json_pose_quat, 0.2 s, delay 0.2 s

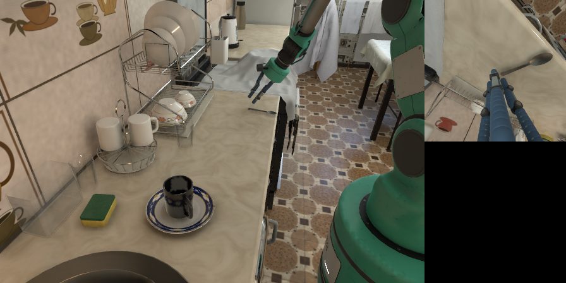R 446 -753 52, 51 -9 -86, -84 15 -52, 26. Camera 326 521 607, 21 -82 -53, -97 -24 0
{"arm": {"position": [0.446, -0.753, 0.052], "rotation": [0.173, -0.618, 0.739, -0.204], "gripper": 0.026}}

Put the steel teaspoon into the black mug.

{"arm": {"position": [0.453, -0.738, 0.038]}}
